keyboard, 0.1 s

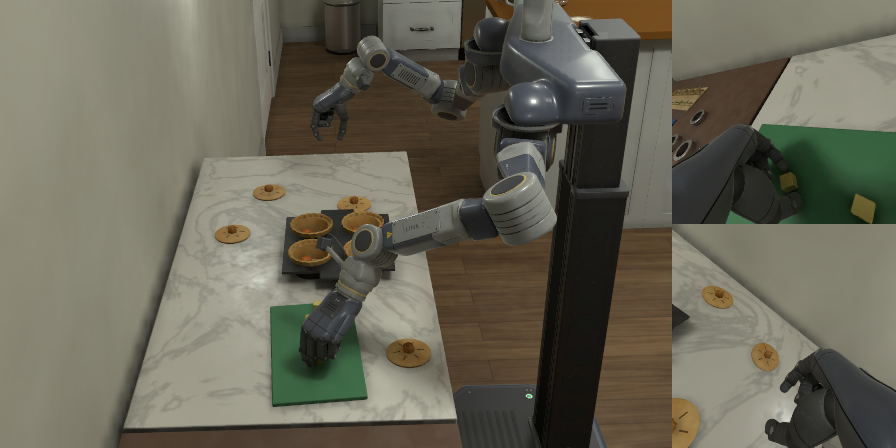R -45 868 1984, 0 100 0, -100 0 0, 21, tips 15 21 125, 16 72 125, 6 43 74, -10 40 66, -21 39 60. L -65 994 1257, -10 99 10, 70 0 72, 17, tips 15 -25 124, 15 -69 126, 7 -43 74, -10 -40 66, -21 -39 60. Base. Camera 1021, -2 49 87, 100 3 0

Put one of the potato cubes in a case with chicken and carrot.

R> x1 L> x14 thumb 1 -7 0 index 1 7 0
